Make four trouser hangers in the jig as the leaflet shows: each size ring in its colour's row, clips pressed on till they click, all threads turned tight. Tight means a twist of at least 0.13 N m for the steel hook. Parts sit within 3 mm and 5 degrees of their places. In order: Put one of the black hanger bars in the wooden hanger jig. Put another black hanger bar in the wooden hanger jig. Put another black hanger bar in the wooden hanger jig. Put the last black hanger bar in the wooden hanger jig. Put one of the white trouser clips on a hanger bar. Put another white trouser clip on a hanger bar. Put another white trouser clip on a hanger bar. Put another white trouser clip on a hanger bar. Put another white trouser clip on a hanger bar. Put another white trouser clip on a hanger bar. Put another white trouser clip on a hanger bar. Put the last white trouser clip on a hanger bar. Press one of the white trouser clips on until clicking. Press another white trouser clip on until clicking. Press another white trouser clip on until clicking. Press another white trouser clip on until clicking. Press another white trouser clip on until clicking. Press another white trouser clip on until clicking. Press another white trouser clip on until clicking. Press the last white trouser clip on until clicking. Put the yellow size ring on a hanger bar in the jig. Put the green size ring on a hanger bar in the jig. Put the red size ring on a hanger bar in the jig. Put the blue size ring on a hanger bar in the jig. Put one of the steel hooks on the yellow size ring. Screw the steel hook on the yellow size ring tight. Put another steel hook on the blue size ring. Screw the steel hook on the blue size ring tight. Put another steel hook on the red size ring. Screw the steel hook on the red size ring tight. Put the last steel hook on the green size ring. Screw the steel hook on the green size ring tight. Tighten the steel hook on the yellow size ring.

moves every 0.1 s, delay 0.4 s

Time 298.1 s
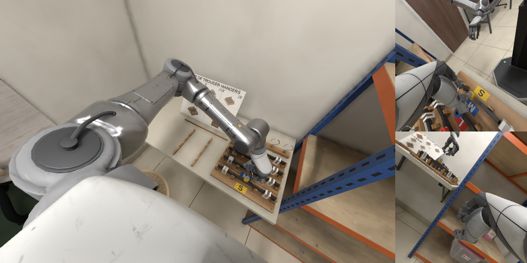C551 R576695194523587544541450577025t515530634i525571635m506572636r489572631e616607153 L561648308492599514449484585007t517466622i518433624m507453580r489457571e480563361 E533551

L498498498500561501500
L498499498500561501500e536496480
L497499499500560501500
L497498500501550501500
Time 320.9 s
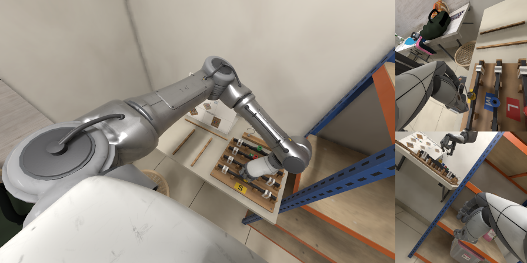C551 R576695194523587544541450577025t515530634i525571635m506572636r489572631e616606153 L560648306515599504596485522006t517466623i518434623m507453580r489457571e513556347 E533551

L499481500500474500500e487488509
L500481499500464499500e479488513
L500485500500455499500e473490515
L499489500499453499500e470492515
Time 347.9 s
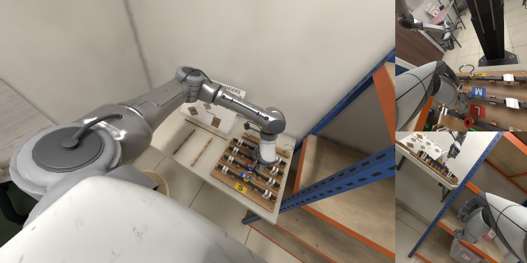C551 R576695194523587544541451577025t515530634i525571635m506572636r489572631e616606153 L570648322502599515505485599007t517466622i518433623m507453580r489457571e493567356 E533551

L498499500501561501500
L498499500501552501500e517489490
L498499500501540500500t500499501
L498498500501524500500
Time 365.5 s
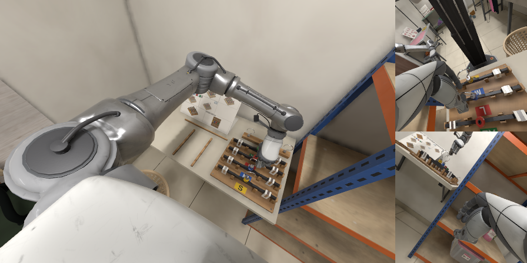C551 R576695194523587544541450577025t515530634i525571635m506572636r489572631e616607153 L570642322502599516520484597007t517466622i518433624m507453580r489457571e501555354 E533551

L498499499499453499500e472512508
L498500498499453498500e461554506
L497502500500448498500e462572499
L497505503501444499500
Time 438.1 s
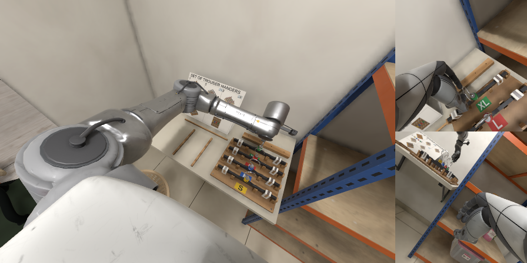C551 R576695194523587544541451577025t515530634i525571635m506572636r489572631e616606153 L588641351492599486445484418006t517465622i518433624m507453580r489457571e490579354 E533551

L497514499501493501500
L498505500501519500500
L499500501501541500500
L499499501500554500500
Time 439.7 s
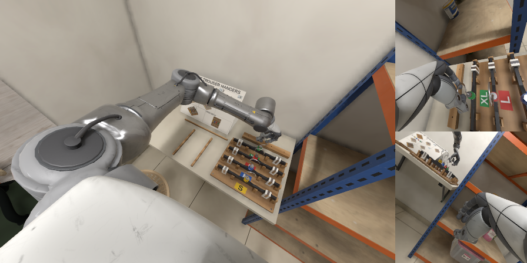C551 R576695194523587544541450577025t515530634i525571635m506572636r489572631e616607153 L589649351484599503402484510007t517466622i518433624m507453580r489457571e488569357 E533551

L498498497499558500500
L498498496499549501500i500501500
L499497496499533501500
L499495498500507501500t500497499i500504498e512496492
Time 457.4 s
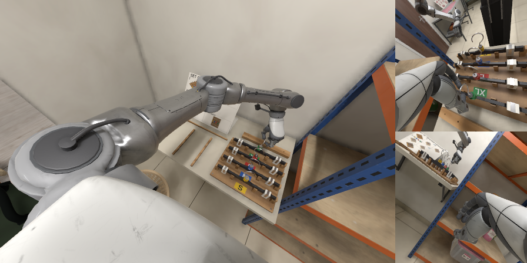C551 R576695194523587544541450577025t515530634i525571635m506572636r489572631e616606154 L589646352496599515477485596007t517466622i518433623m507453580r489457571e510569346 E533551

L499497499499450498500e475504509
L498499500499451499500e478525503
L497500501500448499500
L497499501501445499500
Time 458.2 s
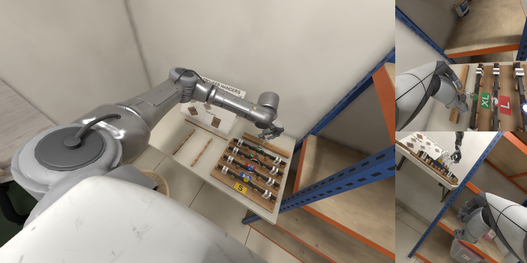C551 R576695194523587544541451577025t515530634i525571635m506572636r489572631e616607153 L589641351485599496404484479007t517466623i519433624m507453580r489457571e485569358 E533551

L497501499502440501500
L497505498501441502500e538518472
L498512498501451501500e533519472
L498518499501467501500e523521474
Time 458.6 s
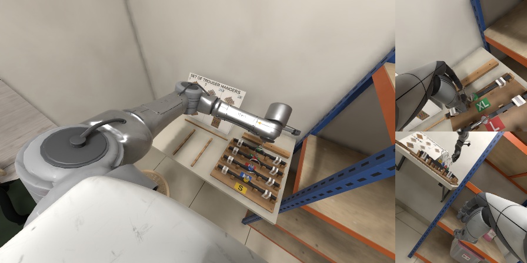C551 R576695194523587544541451577025t515530634i525571635m506572636r489572631e616607153 L589642351494599485454484413007t517466623i519433624m507453580r489457571e490579354 E533551

L498515499501493501500
L498505500501519501500
L498500500500541500500
L499498501500554500500e470484526
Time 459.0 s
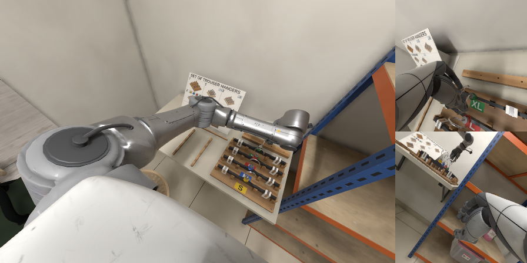C551 R576695194523587544541451577025t515530634i525571635m506572636r489572631e616607154 L588645351505599485528484405007t517466623i519433624m507453580r489457571e503587343 E533551

L499499501500560500500
L500498500500561500500e470477524
L500498500499561499500t500500499
L500498500499561499500i500501499
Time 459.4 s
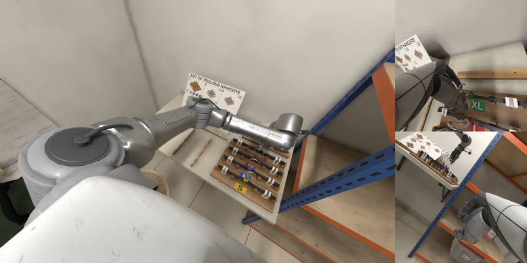C551 R576695194523587544541450576025t515530634i525571635m506572636r489572631e616607154 L588648351499599485494485401007t517466623i519433624m507453580r489457571e500589344 E533551

L499498500499559499500
L500498499499556499500
L500498500499553499500
L500497499499551499500t500499500i499500500
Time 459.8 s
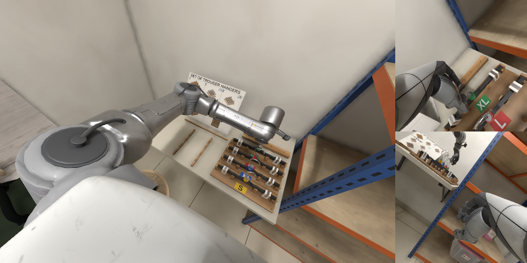C551 R576695194523587544541450577025t515530634i525571635m506572636r489572631e616607153 L589648351487599492419484443007t517466622i519433624m507453580r489457571e488580354 E533551

L500497499499549499500
L500497498499551500500
L500498497499553500500t500500501
L499498497499556500500
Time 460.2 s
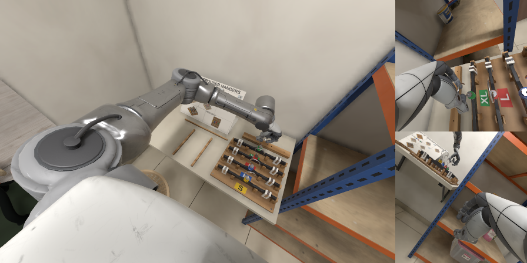C551 R576695194523587544541450577025t515530634i525571635m506572636r489572631e616607153 L589648352484599504403484519007t517466622i518433623m507453580r489457571e487569357 E533551

L499498496499557500500e550502470
L499498496499549501500i500501500
L499497497500536501500
L498498497500520501500
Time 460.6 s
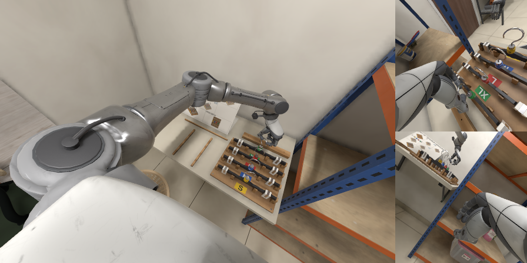C551 R576695194523587544541451577025t515530634i525571635m506572636r489572631e616607153 L589648352491599513442484580007t517466622i518433624m507453580r489457571e498569353 E533551

Lt500499499
hold
hold
L499496499500488500500
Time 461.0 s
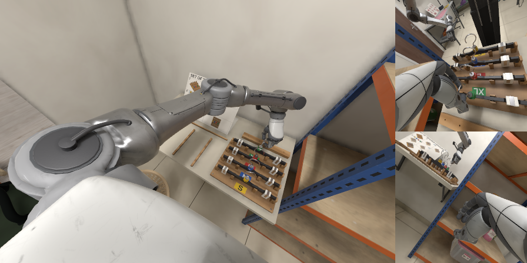C551 R576696194523587544541451576025t515530634i525571635m506572636r489572631e615607153 L589648351500599515501485599007t517466623i518433624m507453580r489457571e513570343 E533551

L499492500500473500500
L498488501501458500500e464492527
L498486502500447499500e457488530
L497488501500444499500e457486526
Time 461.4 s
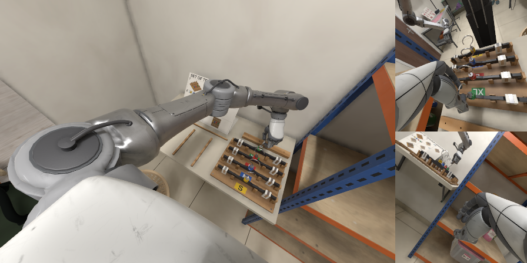C551 R576695194523587544541451577025t515530634i525571635m506572636r489572631e616607153 L590648351500599515502485599006t517465622i518433624m507453580r489457571e516570341 E533551

L497490500500446499500e464485520
L498493500500448498500e472486515
L499497500499450498500e477496510
L498499500499451498500
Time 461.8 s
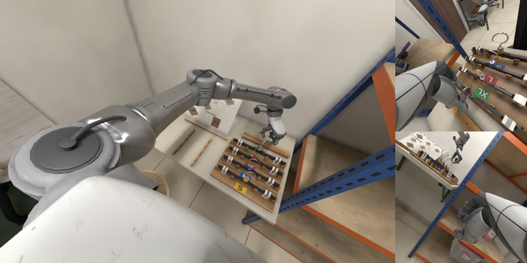C551 R576695194523587544541450577025t515530634i525571635m506572636r489572631e616607153 L589643352490599513441484579006t517465622i518433624m507453580r489457571e502567352 E533551

L497500500500450499500
L497499500501448499500
L497500500501445499500
L498500500501441500500
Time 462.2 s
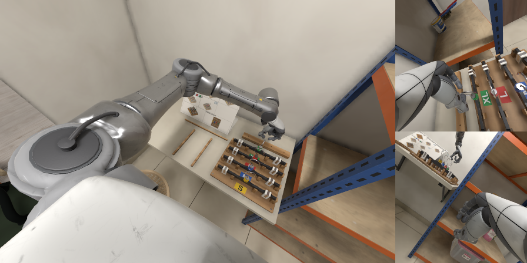C551 R576695194523587544541451577025t515530634i525571635m506572636r489572631e616607154 L589641352484599502403484517006t517465622i518433624m507453580r489457571e489561358 E533551

L498499500501439500500
L498500499501439500500e530520481
L497502499501439501500
L497503499501441501500
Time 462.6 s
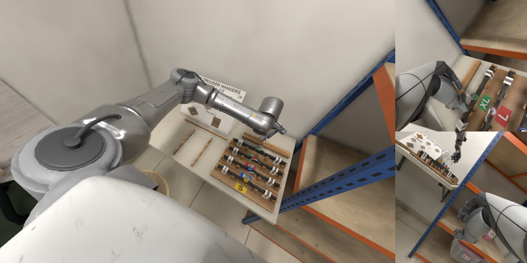C551 R576695194523587544541451577025t515530634i525571635m506572636r489572631e616607153 L588641351488599490419484443006t517465622i518433624m507453580r489457571e486569358 E533551

L497512498501451501500e533519474
L497520498501465502500e525516477
L498514499501491501500e510509490
L498505500501516501500e494498505
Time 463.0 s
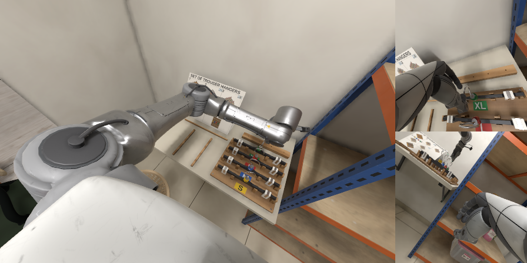C551 R576696194523587544541451577025t515530634i525571635m506572636r489572631e616607154 L588642351500599484494484401006t517465622i518433624m507453580r489457571e497579351 E533551

L498500501501538500500e480490517
L499499502500553500500
L499499501500560500500
L499498500500561500500
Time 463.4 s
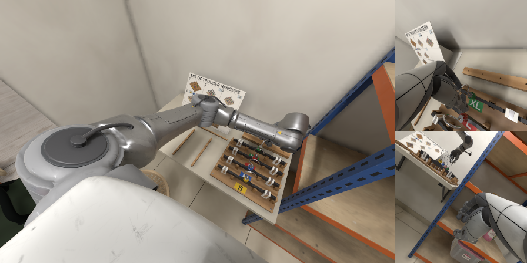C551 R576695194523587544541451577025t515530634i525571635m506572636r489572631e615607154 L588648351505599485527485405006t517465622i518433624m507453580r489457571e504585343 E533551

L500498500499561499500t500501500
L500499500499560499500e480477515
L500498499499558499500
L500497499499555499500
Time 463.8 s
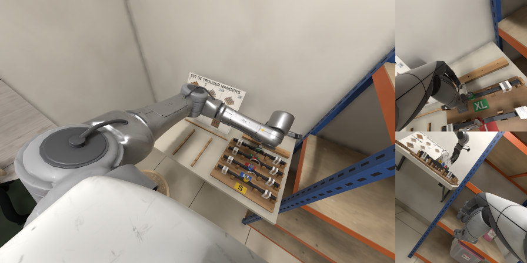C551 R576695194523587544541450577025t515530634i525571635m506572636r489572631e616607153 L588648351492599487454485413006t517465622i518433624m507453580r489457571e495580351 E533551

L500498500499551499500t500500501i500500499
L500498500499548499500
L500497499499547499500
L500497498499548500500i500500501
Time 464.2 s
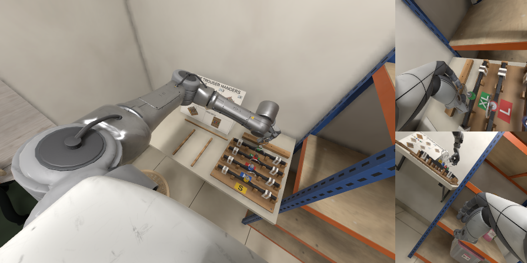C551 R576695194523587544541450577025t515530634i525571635m506572636r489572631e616607153 L589648351484599497404484479007t517466622i518433624m507453580r489457571e487571357 E533551

L500498498499550500500
L499498497499554500500
L499498496499558500500
L499498496499553501500t500500499i500501499e548504468
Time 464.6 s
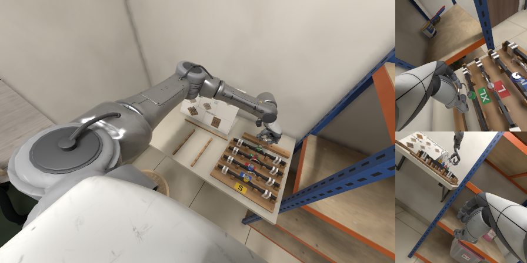C551 R576695194523587544541450577025t515530634i525571635m506572636r489572631e616607153 L589648352486599508413484547007t517466623i518433623m507453580r489457571e492563357 E533551

L498498496499541501500e541499472
L498498497500525501500t500499499
L498498498500511501500
hold
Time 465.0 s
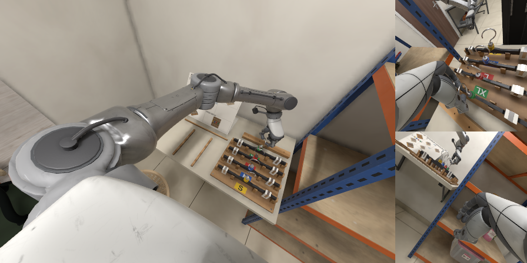C551 R576695194523587544541451577025t515530634i525571635m506572636r489572631e616607153 L589648352497599515473485595007t517466623i518433624m507453580r489457571e505569349 E533551

L498499498500501500500t500499500
hold
hold
L499498499500498500500t500499500
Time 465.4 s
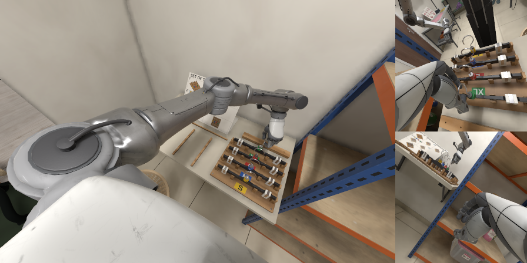C551 R576695194523587544541450577025t515530634i525571635m506572636r489572631e616607153 L589647351500599515503485599007t517466622i518433624m507453580r489457571e515568342 E533551

L499496500500488500500
L499493500500475500500
L498489501500459500500t500499500e466492525
L498487501500446500500e457487529
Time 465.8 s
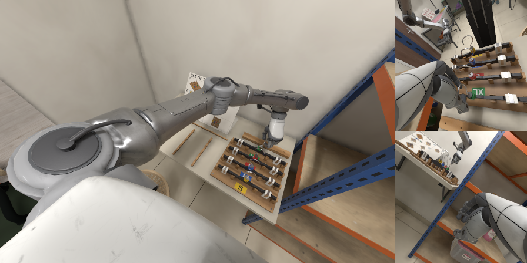C551 R576695194523587544541451577025t515530634i525571635m506572636r489572631e616607153 L589647351500599515503485599007t517466622i518433624m507453580r489457571e516568342 E533551

L497487501500443499500e458483527
L498489501500446498500t500501500e465480521
L498493500500450498500
L498497499500453499500e481490509
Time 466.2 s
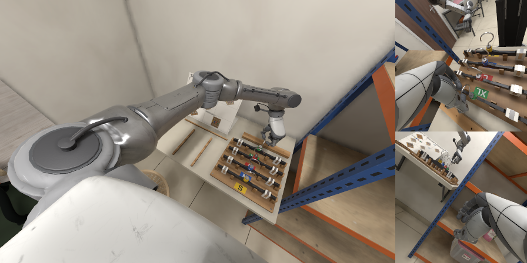C551 R576695194523587544541450577025t515530634i525571635m506572636r489572631e616607153 L589645352493599514459484590006t517465622i518433623m507453580r489457571e507567348 E533551

L498499500499454499500e480515505
L498500501500452499500e483529501
L496500501501449499500
L497499500501445499500
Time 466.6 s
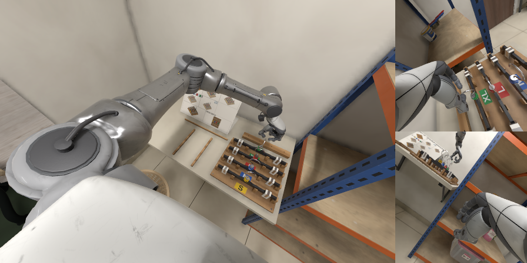C551 R576695194523587544541450577025t515530634i525571635m506572636r489572631e616607153 L589641352485599506408484535006t517465622i518433623m507453580r489457571e492558358 E533551

L498500500501442499500
L498500500501440500500e522522486
L498500500501440501500
L498501499501439501500e535518478
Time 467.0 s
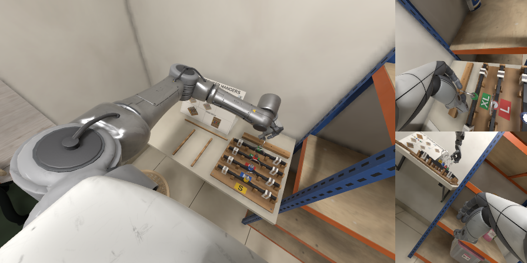C551 R576695194523587544541451577025t515530634i525571635m506572636r489572631e616607153 L588641351485599494408484465007t517466622i518433623m507453580r489457571e486566358 E533551

L497503499502439501500
L497509499502448501500
L497519498501461501500
L497517499501486501500
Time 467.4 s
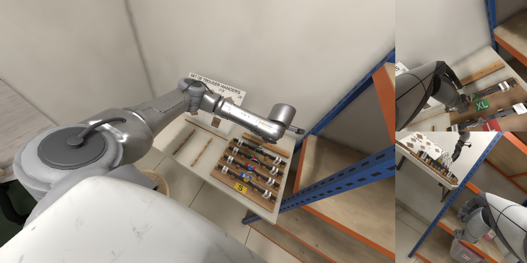C551 R576695194523587544541451577025t515530634i525571635m506572636r489572631e616607153 L588641351496599484468484407007t517466622i518433623m507453580r489457571e493576354 E533551

L498507500501511501500
L498500501501534501500
L499499501500549500500
L499499501500557500500e470485523
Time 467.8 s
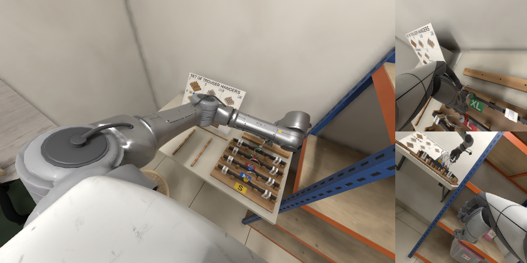C551 R576695194523587544541451577025t515530634i525571635m506572636r489572631e616607154 L588647351506599485533484407007t517466622i518433623m507453580r489457571e504585344 E533551

L499499501500559500500
L500499500499559500500t500499500e473479519
L500499500499559499500i500501500
L499499500499559499500
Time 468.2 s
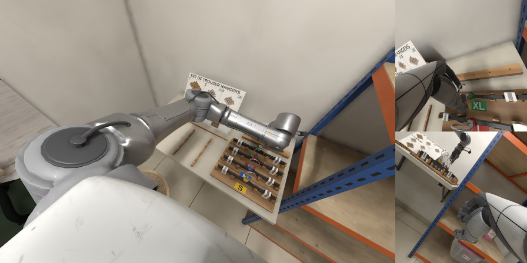C551 R576695194523587544541450576025t515530634i525571635m506572636r489572631e616607154 L588648351497599486481485403007t517466622i518433624m507453580r489457571e498583348 E533551

L499498499499558499500e498471509
L500498499499550499500
L501498499499539499500
L501499499499525499500i501504499
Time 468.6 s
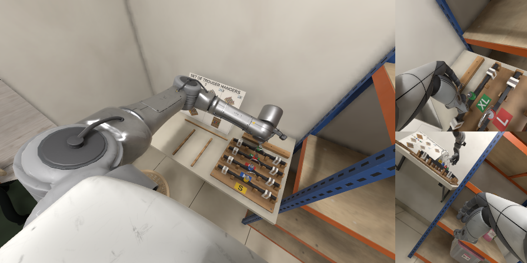C551 R576695194523587544541450577025t515530634i525571635m506572636r489572631e616607153 L589648351486599493414484451007t517466622i518432624m507453580r489457571e488575356 E533551

hold
Li501505498
hold
hold
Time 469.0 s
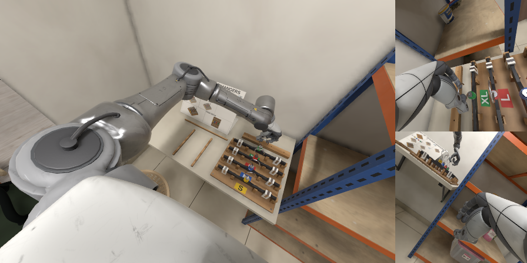C551 R576696194523587544541450577025t515530634i525571635m506572636r489572631e616607153 L589648352485599503402484514008t517466622i518431625m507453580r489457571e489565358 E533551

L499499499500502500500t500498500i501506497
hold
hold
L498499499500488500500i501506497
L498499499500474500500
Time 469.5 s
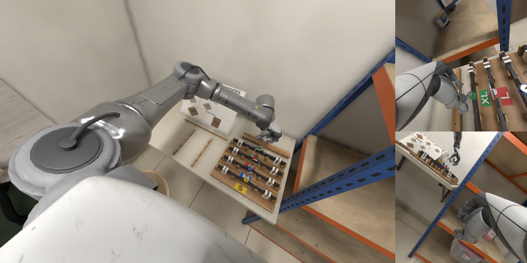C551 R576696194523587544541451577025t515530634i525571635m506572636r489572631e616607153 L589648352485599503403485517008t517466622i518431625m507453580r489457571e489564358 E533551

L497497499500469500500i501506497
L497494500500469499500i501504499
L498488500500475499500i500502500
L499483500500483500500i500500501
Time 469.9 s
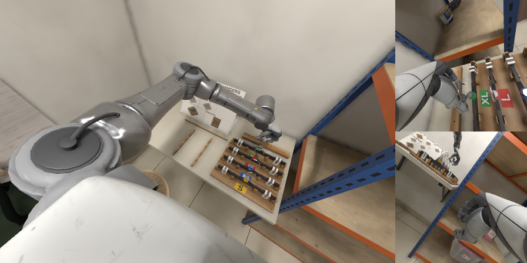C551 R576696194523587544541451577025t515530634i525571635m506572636r489572631e616607153 L589648352485599501401484505007t517466622i518433623m507453580r489457571e489564358 E533551

L499480500500492500500t500501500i499497501
L498481500i499496501e501487503
L498487500i499497501
L498495499500500500500
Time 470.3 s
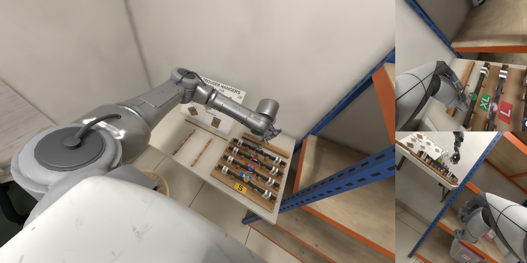C551 R576696194523587544541451577025t515530634i525571635m506572636r489572631e616607153 L589645351486599495407485466003t517464622i519437622m507453580r489457571e486569358 E533551

hold
hold
hold
hold
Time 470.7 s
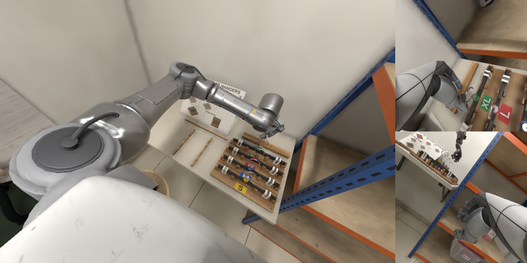C551 R576695194523587544541451577025t515530634i525571635m506572636r489572631e616607153 L589638352486599494409485462006t517465622i518434623m507453580r489457571e486565359 E533551

hold
L499499500
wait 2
L498500500
hold
L497496498500499500500
L496490496500497500500
L494489492500495500500
L491492488500494500500
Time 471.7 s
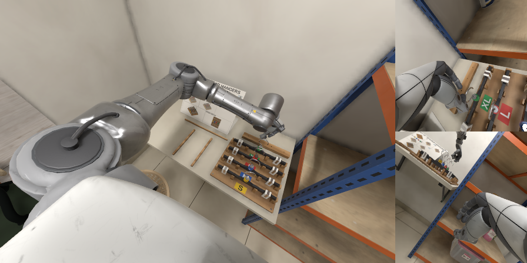C551 R576695194523587544541451577025t515530634i525571635m506572636r489572631e616607153 L589639352486599494409485462006t517465622i518434624m507453580r489457571e486565359 E533551

L488496485500492500500
L486498482500489500500
L481500475500485500500
L476500465500480500500e499511498
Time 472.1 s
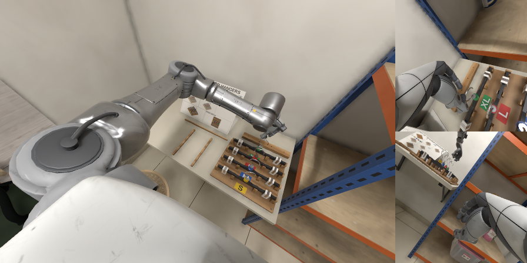C551 R576695194523587544541451577025t515530634i525571635m506572636r489572631e616607153 L588636350486599494411485458006t517465622i518434624m507453580r489457571e485564359 E533551

L472500459500476501500e504512496
L470500456500474501500e508516494
L470500457500475501500e510519492
L472500459500477501500e513520490
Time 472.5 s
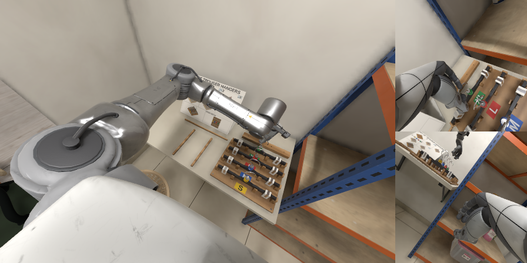C551 R576695194523587544541451577025t515530634i525571635m506572636r489572631e616607153 L582635342488599492419485444006t517465622i518434624m507453580r489457571e483567359 E533551

L476500465500480501500e514518489
L481500473500485501500e514511491
L485501479500488502500e515499495
L487502483500490502500e516491497
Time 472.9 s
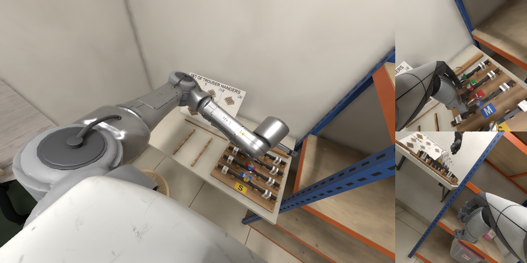C551 R576695194523587544541451577025t515530634i525571635m506572636r489572631e616607154 L571635324493599488444486418006t517465622i518434624m507453580r489457571e484573358 E533551

L490506486500492501500e515488498
L493511490500495501500e511488500
L495511495e507491500
L497505498499499500500e503495500
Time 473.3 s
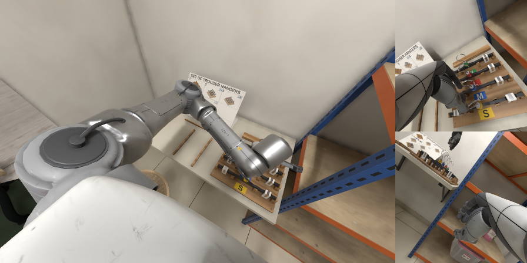C551 R576695194523587544541451577025t515530634i525571635m506572636r489572631e616607154 L563635312496599487466486407006t517465622i518434624m507453580r489457571e490578354 E533551

hold
L498499500500500500500
hold
hold
